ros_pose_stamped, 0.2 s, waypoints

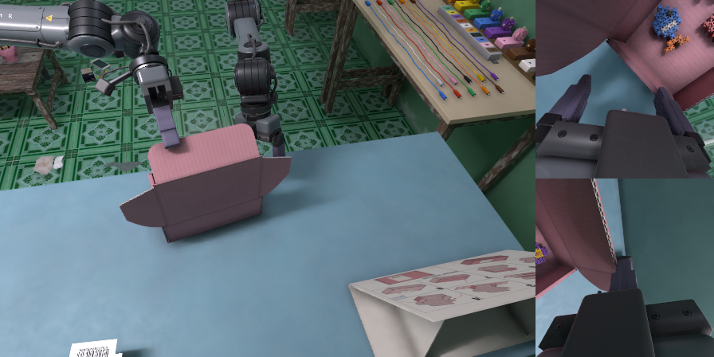R 608 -51 280, 87 1 -50, 50 0 87, 0. L 580 147 109, 36 -1 -93, -79 -54 -30, 94. Base. Camera 1069 -79 748, -54 27 -79, 38 92 6
right_pose: {position: {x: 0.6076, y: -0.0508, z: 0.2804}, orientation: {x: 0.610, y: 0.614, z: 0.356, w: 0.353}}
right_gripper: {position: 0.0000}
left_pose: {position: {x: 0.5796, y: 0.1470, z: 0.1087}, orientation: {x: -0.861, y: 0.473, z: -0.164, w: 0.085}}
left_gripper: {position: 0.0937}
base: {forward: 0.0000, left: 0.0000, turn_left: 0.000}

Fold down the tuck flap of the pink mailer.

right_pose: {position: {x: 0.5881, y: -0.0516, z: 0.2563}, orientation: {x: 0.612, y: 0.615, z: 0.354, w: 0.351}}
left_pose: {position: {x: 0.5790, y: 0.1473, z: 0.1033}, orientation: {x: -0.861, y: 0.472, z: -0.167, w: 0.093}}
left_gripper: {position: 0.0940}
base: {forward: -0.0002, left: -0.0001, turn_left: 0.000}
